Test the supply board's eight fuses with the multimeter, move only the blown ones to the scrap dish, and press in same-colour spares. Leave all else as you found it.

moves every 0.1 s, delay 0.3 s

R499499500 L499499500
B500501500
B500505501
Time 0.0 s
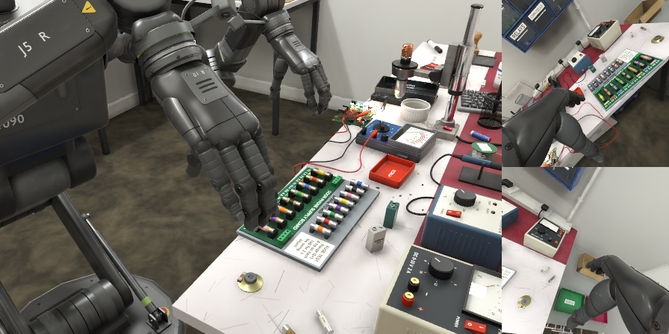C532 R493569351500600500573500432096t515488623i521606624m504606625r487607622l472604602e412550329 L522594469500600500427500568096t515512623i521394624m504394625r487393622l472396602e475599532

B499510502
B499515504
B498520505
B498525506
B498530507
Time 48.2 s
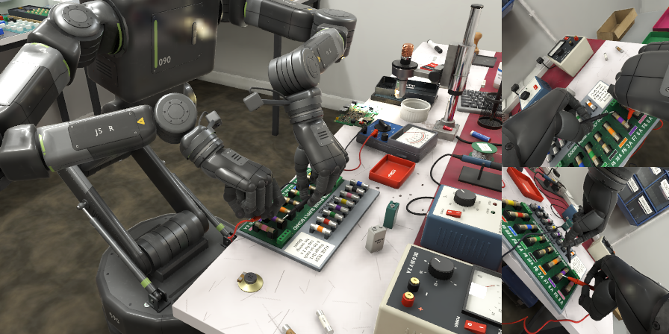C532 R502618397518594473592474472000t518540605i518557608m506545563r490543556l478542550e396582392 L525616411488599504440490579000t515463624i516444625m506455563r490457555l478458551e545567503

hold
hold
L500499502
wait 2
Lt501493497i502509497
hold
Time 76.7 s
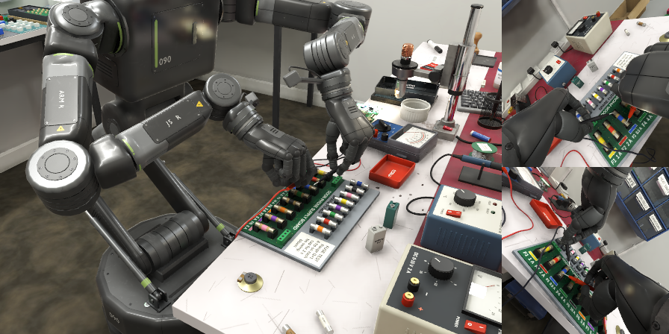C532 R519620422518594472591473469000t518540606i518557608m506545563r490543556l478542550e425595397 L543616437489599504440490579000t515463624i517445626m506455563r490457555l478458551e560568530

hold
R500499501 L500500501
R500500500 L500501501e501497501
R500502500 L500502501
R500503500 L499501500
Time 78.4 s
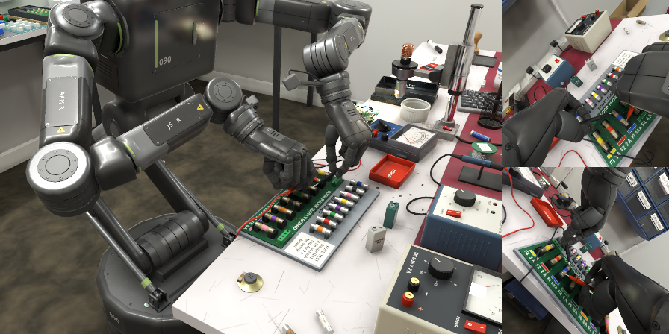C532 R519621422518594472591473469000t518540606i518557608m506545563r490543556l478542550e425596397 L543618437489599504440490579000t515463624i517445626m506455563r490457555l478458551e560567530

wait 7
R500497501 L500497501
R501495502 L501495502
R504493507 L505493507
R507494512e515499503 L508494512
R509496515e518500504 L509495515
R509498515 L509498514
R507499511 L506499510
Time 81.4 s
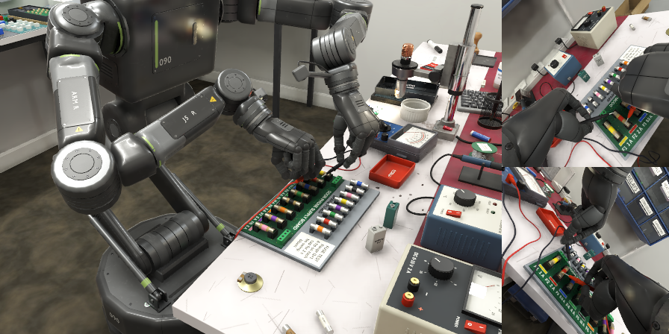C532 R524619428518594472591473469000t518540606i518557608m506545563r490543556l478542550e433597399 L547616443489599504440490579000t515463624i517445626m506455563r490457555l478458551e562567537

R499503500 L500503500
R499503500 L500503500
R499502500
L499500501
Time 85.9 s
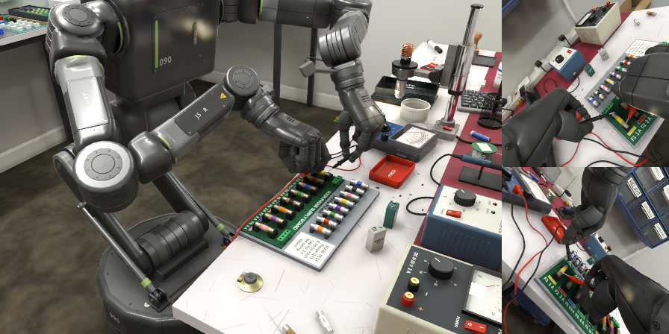C532 R528620435519594472590472468000t518540606i518557608m506545563r490543556l478542550e440599403 L552616449489599504440490579000t515463624i517445626m506455563r490457555l478458551e563567544

hold
hold
hold
hold
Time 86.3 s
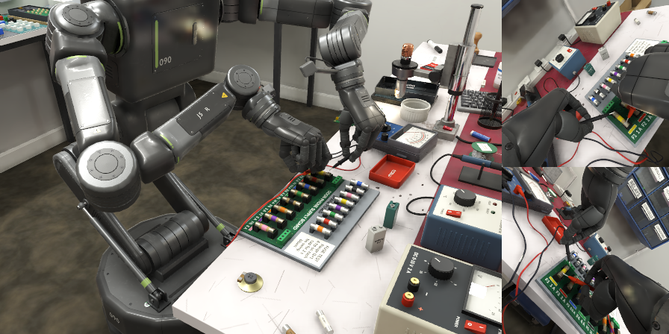C532 R528620435519594471590472468000t518540606i518557608m506545563r490543556l478542550e440599403 L552616450489599504440490579000t516463624i517445626m506455563r490457555l478458551e563567544

R499500500 L499499500
hold
hold
L499499500
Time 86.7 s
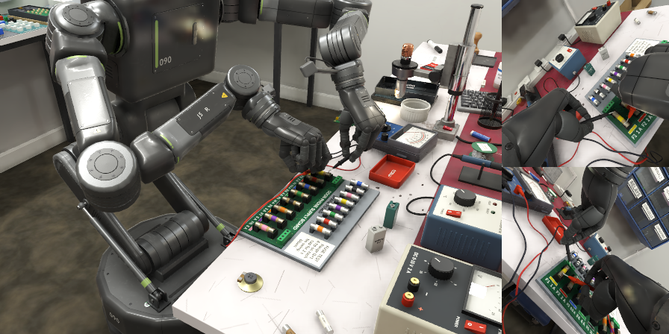C532 R528620435519594471590472468000t518540606i518557608m506545563r490543556l478542550e440599403 L552616450489599504440490579000t516463624i517445626m506455563r490457555l478458551e563567544

hold
hold
hold
hold
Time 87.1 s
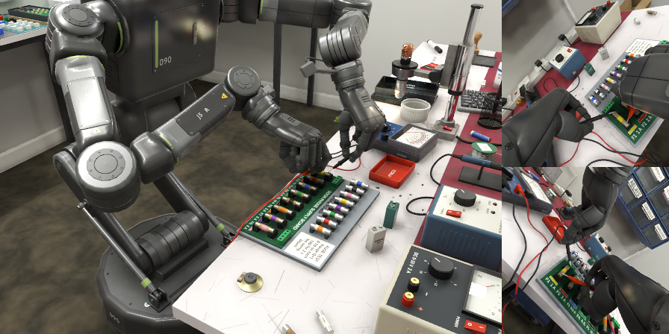C532 R528620435519594471590472468000t518540606i518557608m506545563r490543556l478542550e440599403 L552616449489599504440490579000t516463624i517445626m506455563r490457555l478458551e563567544

R500499501 L499500501
R500500501 L499502501
R500501501 L499503501
L499502501
R499501501
L499500501
hold
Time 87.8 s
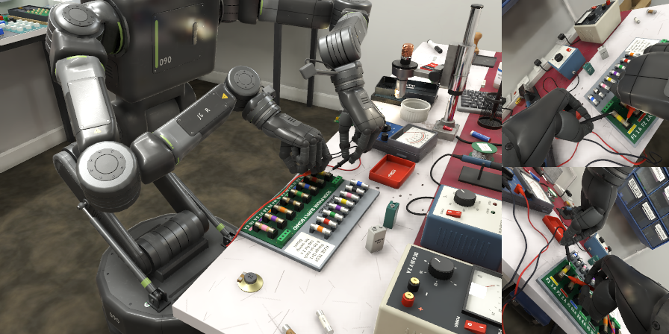C532 R528620435519594471590472468000t518540606i518557608m506545563r490543556l478542550e440599404 L551617450488599504440490579000t516463624i517445626m506455563r490457555l478458551e563568544

hold
hold
hold
hold
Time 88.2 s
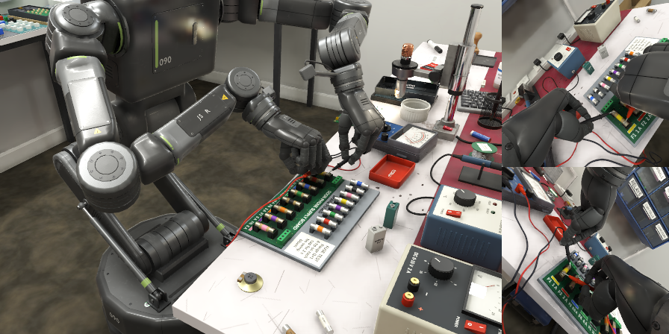C532 R528621435519594471590472468000t518540606i518557608m506545563r490543556l478542550e440600404 L551618450489599504440490579000t516463624i517445626m506455563r490457555l478458551e563568544

hold
hold
hold
hold
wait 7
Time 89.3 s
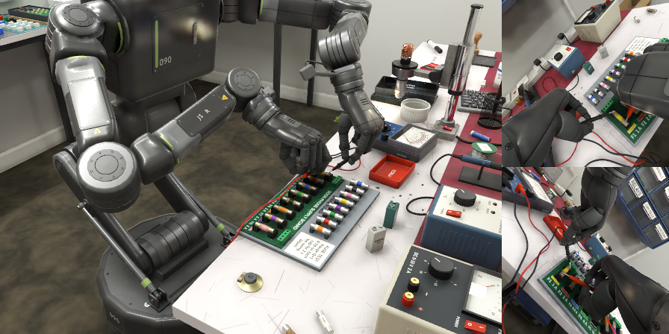C532 R528621435519594471590472468000t518540606i518557608m506545563r490543556l478542550e440600404 L551618450489599504440490579000t516463624i517445626m506455563r490457555l478458551e563568544

R499493500 L499493500
R498486499e503491496 L498486500e501491498
R492479495 L494478497e500487494
R483478488500499500500 L487474495e500486490
R471481480 L477471490t500492498e498486482
R461485472500499501500 L468471486
R455488468500499501500 L463472483
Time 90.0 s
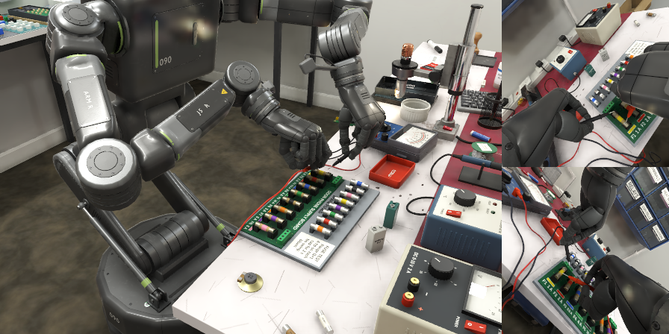C532 R527617434519594471590472468000t518540606i518557608m506545563r490543556l478542550e440597402 L551613449489599504440490579000t516463624i517445626m506455563r490457555l478458551e564565544

R453490467500498501500 L460472482500499499500
R453491468 L460473482
R453490467500499501500e428470492 L461473483
R454490468500499501500e427463497 L468478486
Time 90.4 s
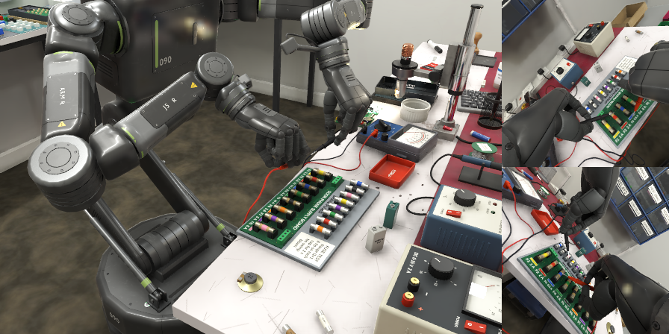C532 R513610424519594471591473469000t518540606i518557608m506545563r490543556l478542550e424592395 L540602444489599503440490579000t515463624i517445626m506455563r490457555l478458551e562560535

R455490469500498500500 L476483490
R463492474 L487491496
R473493481500499501500
R486496491
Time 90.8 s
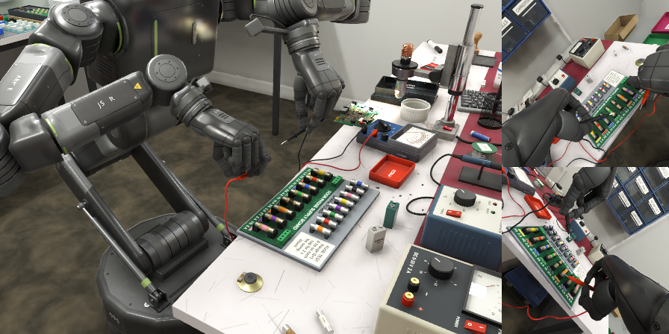C532 R495607411518594472592473471000t518540606i518557608m506545563r490543556l478542550e396580391 L525592437490599503439491579000t515463624i517445626m506455563r490457555l478458551e557553522

R495498497 L501499501
hold
hold
hold
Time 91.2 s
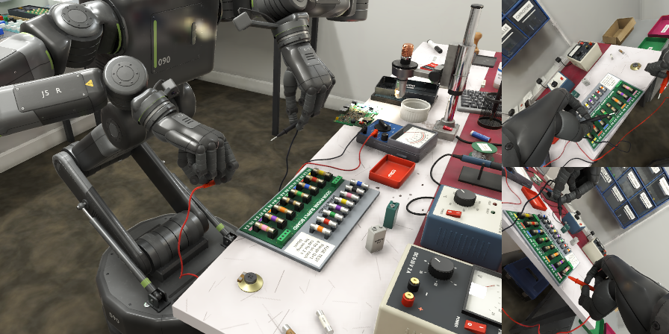C532 R483605403518594472593474473000t518540606i518557608m506545563r490543556l478542550e377569395 L521590436489599504439491579000t515463624i517445626m506455563r490457555l478458551e556552519

hold
hold
R501499502 L501499502
hold
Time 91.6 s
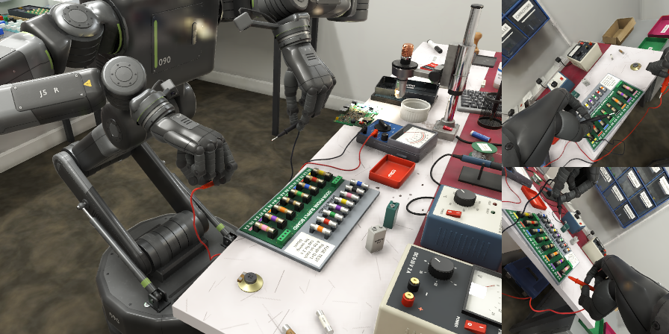C532 R483605402518594472593474473000t518540606i518557608m506545563r490543556l478542550e377569395 L521590436489599504439491579000t515463624i517445626m506455563r490457555l478458551e556552519

L500499502
hold
hold
hold
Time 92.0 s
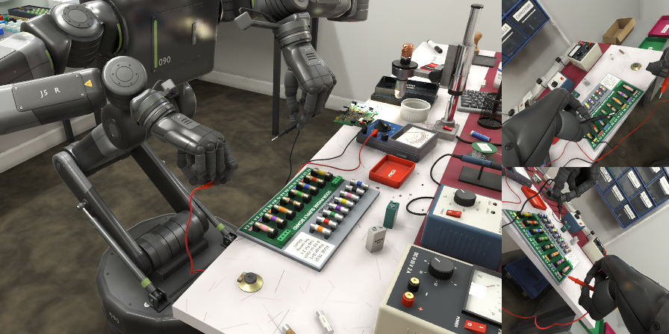C532 R483605403518594472593474473000t518540606i518557608m506545563r490543556l478542550e377569395 L522590436489599504439491579000t515463624i517445626m506455563r490457555l478458551e556552519

hold
Lt502492497
hold
B500503501
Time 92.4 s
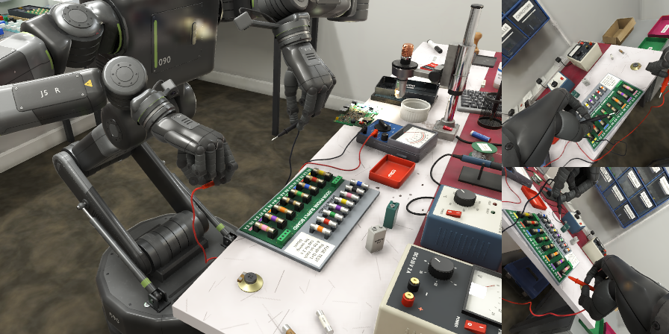C532 R483605403518594472593474473000t518540606i518557608m506545563r490543556l478542550e377569395 L522590436489599504439491579000t515463624i517445626m506455563r490457555l478458551e556552519

B499511504
B498521509
B497532513
R502497505 L502498505499499501500 B496541517
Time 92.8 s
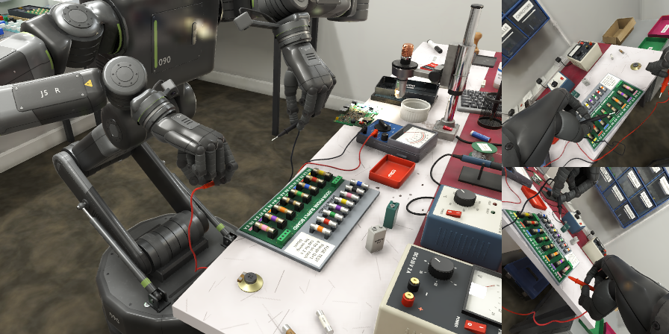C532 R483605403518594473593474473000t518540606i518557608m506545563r490543556l478542550e379569396 L522590436489599504439491579000t516463624i517445626m506455563r490457555l478458551e557552521

B495549520
B494555522
L499499500 B493561525
B493566527
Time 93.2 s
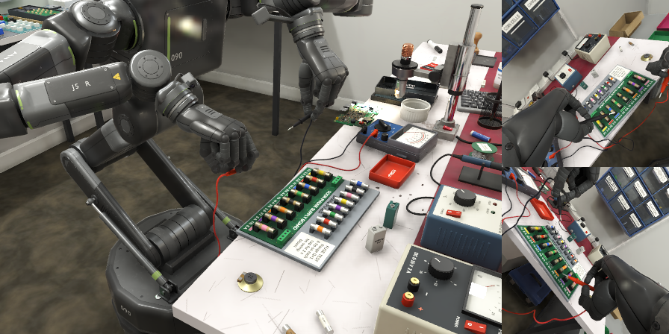C532 R494605415519594473594474476000t518540606i518557608m506545563r490543556l478542550e389570403 L531590449489599503436491576000t516463624i517445626m506455563r490457555l478458551e563552535

B493568528
B492571529
B492570529
B492568528
